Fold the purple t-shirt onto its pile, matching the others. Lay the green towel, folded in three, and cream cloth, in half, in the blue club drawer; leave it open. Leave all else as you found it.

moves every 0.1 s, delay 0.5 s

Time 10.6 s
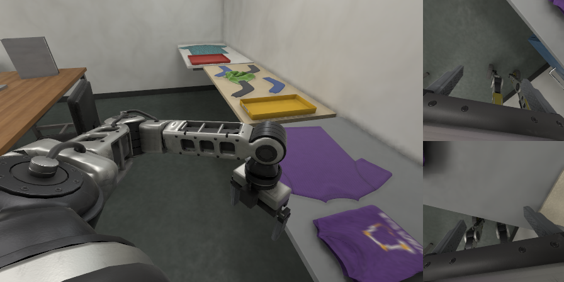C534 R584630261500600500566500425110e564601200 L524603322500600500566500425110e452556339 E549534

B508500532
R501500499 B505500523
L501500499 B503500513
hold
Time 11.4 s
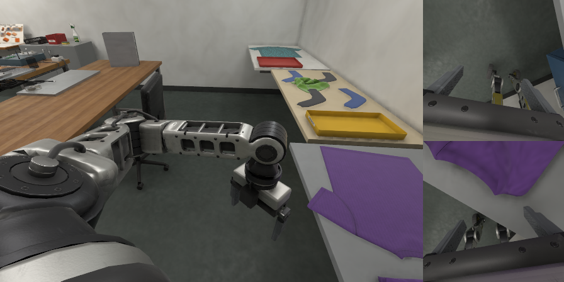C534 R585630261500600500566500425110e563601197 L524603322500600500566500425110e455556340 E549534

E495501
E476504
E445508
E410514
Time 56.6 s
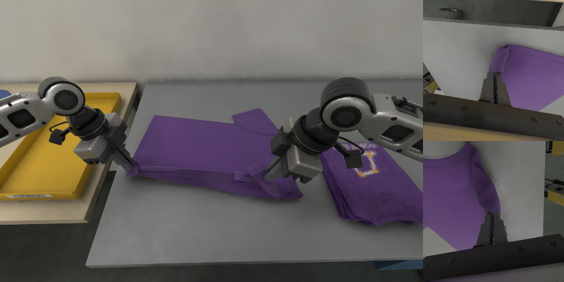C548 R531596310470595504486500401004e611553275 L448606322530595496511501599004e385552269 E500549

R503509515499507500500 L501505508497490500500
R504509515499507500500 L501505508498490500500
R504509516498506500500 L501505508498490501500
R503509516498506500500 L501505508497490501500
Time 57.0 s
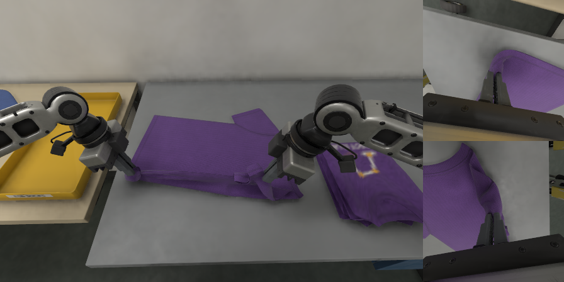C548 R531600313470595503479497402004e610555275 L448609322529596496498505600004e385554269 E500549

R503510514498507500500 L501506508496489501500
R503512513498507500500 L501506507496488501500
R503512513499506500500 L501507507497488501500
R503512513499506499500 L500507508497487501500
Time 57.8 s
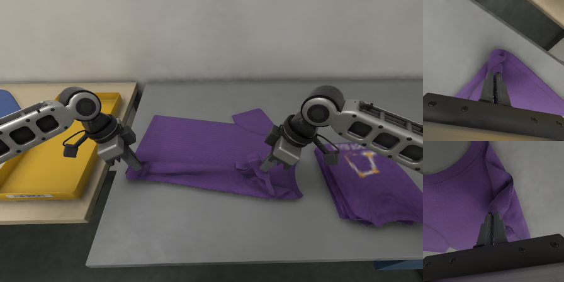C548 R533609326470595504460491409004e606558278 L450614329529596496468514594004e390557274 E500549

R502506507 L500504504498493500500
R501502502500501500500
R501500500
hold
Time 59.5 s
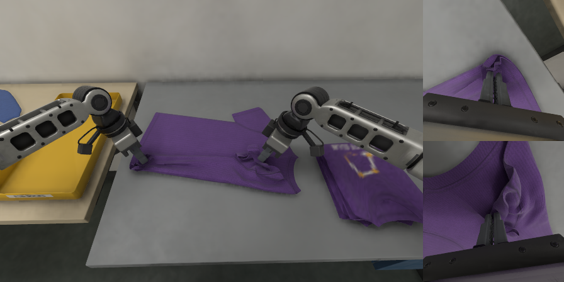C548 R536618340471596504448487416004e598561283 L450619338529596496443521580004e397560279 E500549

R501500502500500499517 L500499502500501500517
R501498503 L499497503
R500497503 L499497503500500499500
R500496503 L498496503
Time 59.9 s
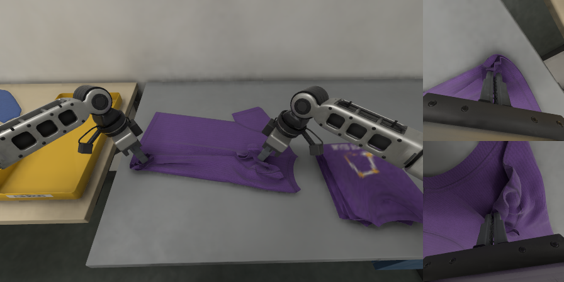C548 R537618341471596504448488416022e598561283 L450619338528596496443520580022e397560279 E500549

R500494503 L497494503
R502489503501497499500 L498489504501504502500
R504483502501493497500 L499483504503510503500
R506480501501491495500 L500479503504513504500
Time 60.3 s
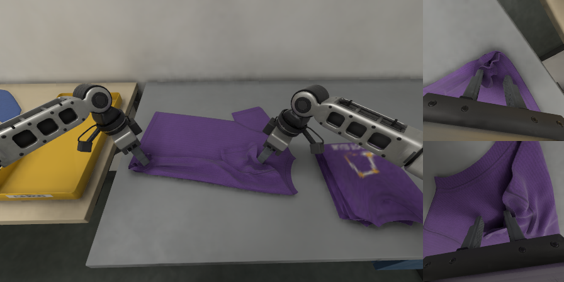C548 R537618342472596504447488416039e598561283 L449618339528596496444520580039e397560280 E500549

R507479501501491495500 L499478503504514504500
R507479501501490495500 L500478503504515504500
R507479501501490495500 L500479503504515505500
R506479501501490495500 L500479503504515505500
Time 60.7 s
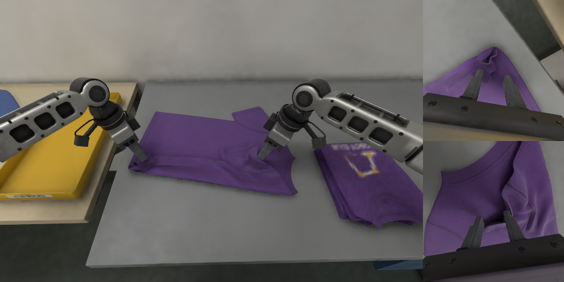C548 R538613343473596504452490413039e598559285 L448613341527596496449518584039e397558281 E500549

R507479501502491494500 L500478504503514504500
R505484501501493496500e501488505 L500484503502510503500
L500493501501505502500
hold
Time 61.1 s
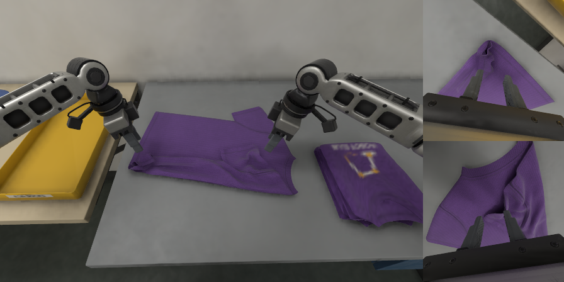C548 R540605344479598502463494407039e598555287 L448605342520598497465511593039e397554283 E500549

hold
hold
hold
L506505496501506501494
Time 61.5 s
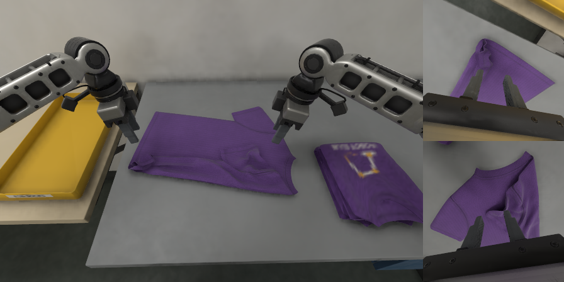C548 R543597344485599502473498404039e599549289 L448597343514599498482505598039e399550286 E500549

L512510492502512502487
L514512490502514503500
L513511490501514504494
L514511490501514504500e506501504
L514511490502515503493
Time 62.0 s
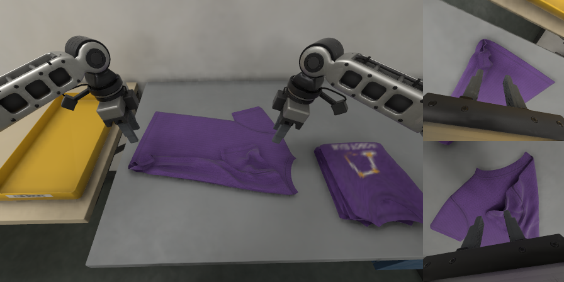C548 R543597344485599502473498404039e599549289 L448597343514599498483505598039e399550286 E500549

L513511491502515503500
L514512491501514503495
L514511491502514503500
L513512491502513503500
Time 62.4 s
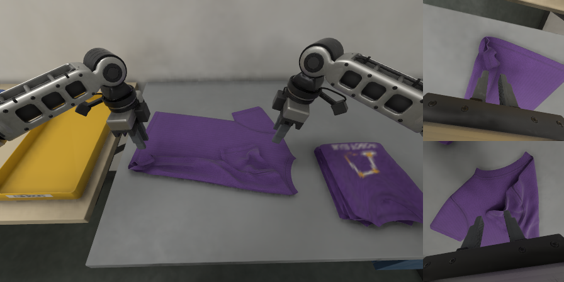C548 R543597344485599502473498404039e599550289 L454602339508600498504502600020e401552287 E500549

R500499500 L510516493501508502500
L505521495
L503524496
L502522498500500500500
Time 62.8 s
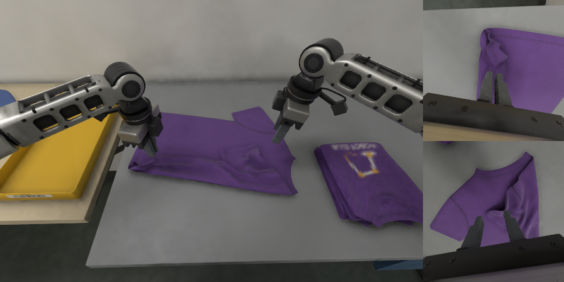C548 R543597344485599502473498404039e599550289 L461608334502600500528500596006e404554289 E500549

L498513503
L492504510
L489501513
L488500513
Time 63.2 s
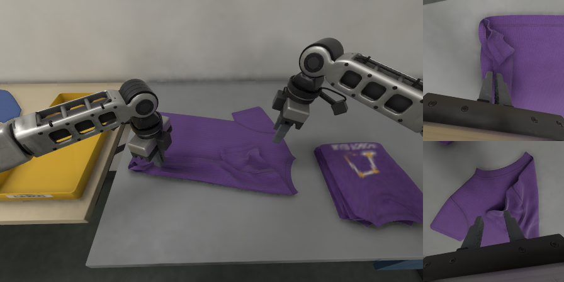C548 R543597344485599502473498404039e599549289 L464617332501600500535500594006e406558288 E500549

L488500513
L489500513
L489500513
L489500513
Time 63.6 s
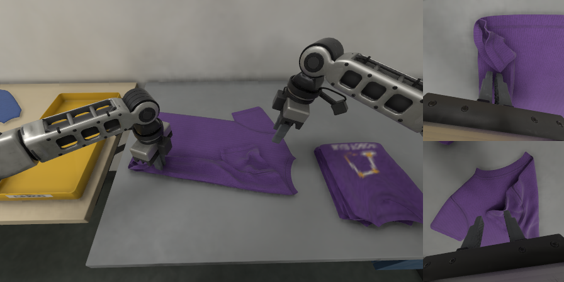C548 R543597344485599502473498404039e599549289 L462620334500600500535500594006e407559288 E500549

L489500513e500494503
L489500513
L488500513
L489500513
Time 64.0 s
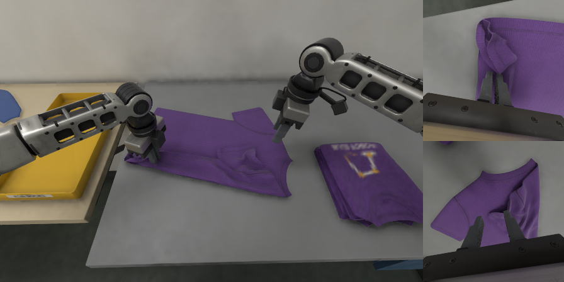C548 R543597344485599502473498404039e599549289 L457620340501600500535500594006e407558289 E500549

L489500513
L489500513
L489500513
L489500513
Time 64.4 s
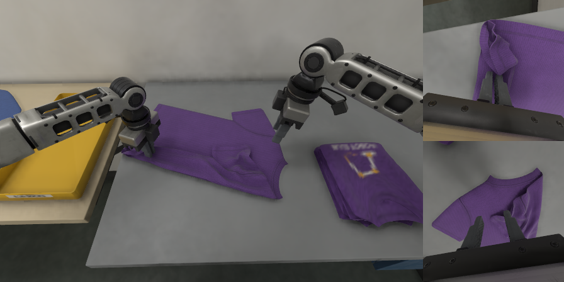C548 R543597344485599502473498404039e599549289 L452620346501600500535500594006e407556290 E500549

L489500513
L490498512500499500514
L493488509500494500500
L497476506500488500522
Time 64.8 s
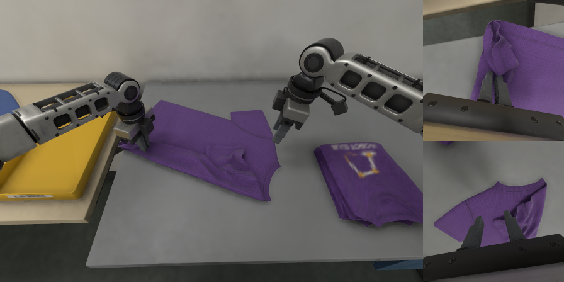C548 R543597344485599502473498404039e599550289 L447620352501600500535500594006e409555291 E500549

R500500500 L499471504500486500500
L499473504500487500500
L499483502500491500500
hold
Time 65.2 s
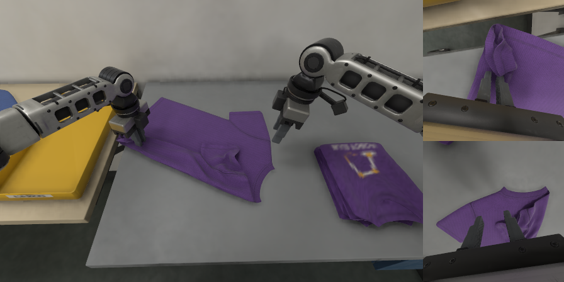C548 R543597344485599502473498404039e599550289 L443618357501600500532500595020e410553293 E500549

L500500500
hold
hold
R483505499500502498509
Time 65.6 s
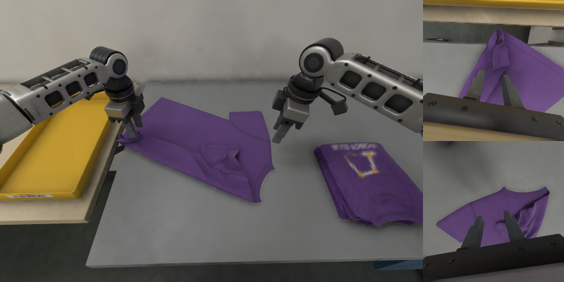C548 R543597344485599502473498404039e599550289 L442608358501600500515500599032e409550294 E500549

R466510497500504496517
R458512496499505496500
R459511497499505496508
R459512497499505496500
R459511497500505496508
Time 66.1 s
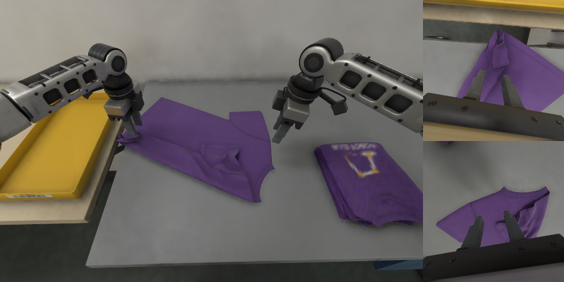C548 R542598344486599502473498404041e597550290 L442607358501600500514500599032e409550294 E500549

R459511496500504496500
R460511497500504497508e458515505
R460512497499505497500e451526497
R462513496499505497500e450526493
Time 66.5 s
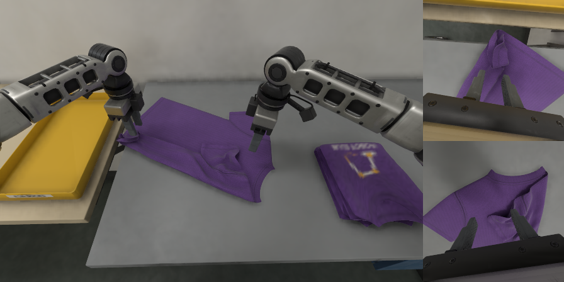C548 R525603342492600501466498406064e583554297 L442607358501600500514500599032e409550294 E500549

R476516497e468518493
R492520500501501499500
R501522501
R500520500
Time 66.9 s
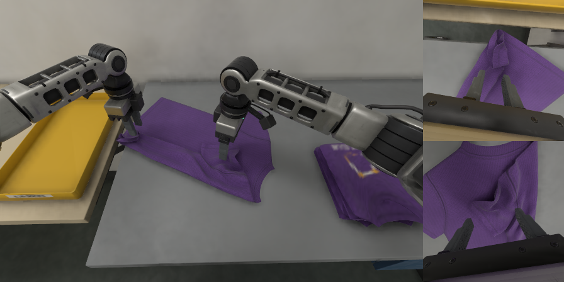C548 R509607341497600501460500408080e570557299 L442607358501600500514500599032e409550294 E500549

R500513500
hold
hold
hold
